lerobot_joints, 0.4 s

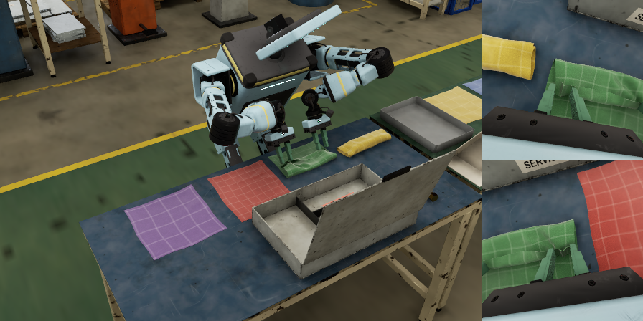R joints 126 26 -107 143 54 -92 119, 380 -92 41, 50 1 -87, 1 -100 0, 29. L joints 138 21 -118 143 56 -82 126, 380 93 40, 50 0 -87, -1 -100 -1, 29. Torso joints 344. Base. Camera 1682 -1077 1272, -68 41 -61, 52 86 -1
{"right_j1.pos": 125.7, "right_j2.pos": 26.3, "right_j3.pos": -106.7, "right_j4.pos": 142.6, "right_j5.pos": 54.0, "right_j6.pos": -91.9, "right_j7.pos": 118.8, "right_grip.pos": 26, "left_j1.pos": 138.2, "left_j2.pos": 21.3, "left_j3.pos": -117.6, "left_j4.pos": 142.7, "left_j5.pos": 56.3, "left_j6.pos": -81.6, "left_j7.pos": 126.4, "left_grip.pos": 26, "t1.pos": 344.2, "forward.pos": 0.0, "left.pos": 0.0, "turn_left.pos": 0.0}

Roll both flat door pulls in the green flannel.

{"right_j1.pos": 127.2, "right_j2.pos": 28.3, "right_j3.pos": -103.5, "right_j4.pos": 143.6, "right_j5.pos": 61.0, "right_j6.pos": -90.7, "right_j7.pos": 116.9, "right_grip.pos": 26, "left_j1.pos": 141.3, "left_j2.pos": 23.2, "left_j3.pos": -115.9, "left_j4.pos": 143.7, "left_j5.pos": 63.2, "left_j6.pos": -78.6, "left_j7.pos": 123.9, "left_grip.pos": 26, "t1.pos": 342.0, "forward.pos": 0.0, "left.pos": 0.2, "turn_left.pos": 0.0}
